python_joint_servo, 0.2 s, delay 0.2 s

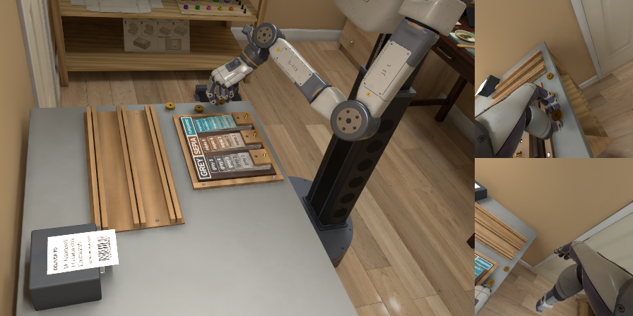R joints 92 41 -79 120 -118 92 -105, 520 -115 358, 0 0 -100, 100 0 0, 96, tips 15 -12 123, 21 106 124, 4 106 125, -13 107 122, -28 104 102. L joints 19 12 -63 106 -12 -90 68, 424 -19 25, 0 0 -100, -100 -8 0, 18, tips 15 -27 124, 24 -61 125, 6 -60 125, -9 -40 58, -21 -40 53. Torso joints 804. Camera 799 936 731, -33 -67 -67, -94 29 17
right.servo_j([1.614, 0.722, -1.376, 2.091, -2.063, 1.602, -1.825])
right.gripper.move(0.096)
right.move_thumb(0.015, -0.012, 0.123)
right.move_index(0.021, 0.106, 0.124)
right.move_middle(0.004, 0.106, 0.125)
right.move_ring(-0.013, 0.107, 0.122)
right.move_little(-0.028, 0.104, 0.102)
left.servo_j([0.340, 0.203, -1.108, 1.845, -0.202, -1.575, 1.183])
left.gripper.move(0.018)
left.move_thumb(0.015, -0.027, 0.124)
left.move_index(0.024, -0.061, 0.125)
left.move_middle(0.006, -0.060, 0.125)
left.move_ring(-0.009, -0.040, 0.058)
left.move_little(-0.021, -0.040, 0.053)
torso.move(0.804)

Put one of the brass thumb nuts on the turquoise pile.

right.servo_j([1.615, 0.722, -1.376, 2.092, -2.063, 1.603, -1.824])
left.servo_j([0.287, 0.309, -1.046, 2.114, -0.224, -1.805, 1.240])
left.gripper.move(0.004)
left.move_thumb(0.016, -0.043, 0.120)
left.move_index(0.023, -0.054, 0.123)
left.move_middle(0.006, -0.053, 0.122)
left.move_ring(-0.010, -0.041, 0.057)
left.move_little(-0.021, -0.041, 0.052)
